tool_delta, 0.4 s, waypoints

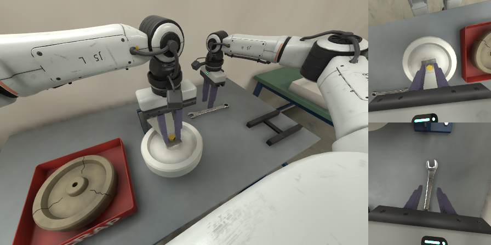R 114 390 519, -1 100 0, -35 0 94, 48. L -38 320 256, 0 100 0, -91 0 -41, 29. Base. Head -29 46. Camera 451, 0 71 70, 100 0 0

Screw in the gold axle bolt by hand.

L500500500500500394500 B500500500
